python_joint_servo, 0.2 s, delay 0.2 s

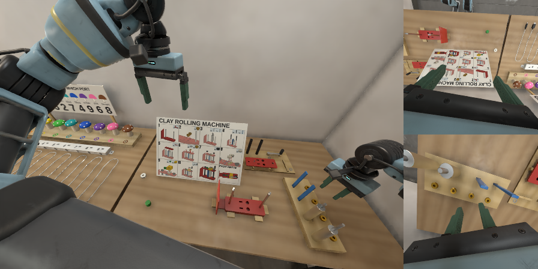R joints 94 54 -88 88 -96 82 -97, 515 -353 131, 1 1 -100, 75 67 1, 36. L joints 121 44 -73 99 -73 115 -119, 440 235 435, 0 0 -100, 0 100 0, 110. Torso joints 485. Base. Camera 136 26 616, 72 24 -65, 31 -95 0
right.servo_j([1.635, 0.942, -1.539, 1.542, -1.683, 1.428, -1.693])
right.gripper.move(0.036)
left.servo_j([2.108, 0.760, -1.277, 1.720, -1.278, 2.006, -2.085])
left.gripper.move(0.110)
torso.move(0.485)
base.move(0.000, 0.000, 0.000)

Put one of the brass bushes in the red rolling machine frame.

right.servo_j([1.554, 0.911, -1.557, 1.489, -1.728, 1.334, -1.706])
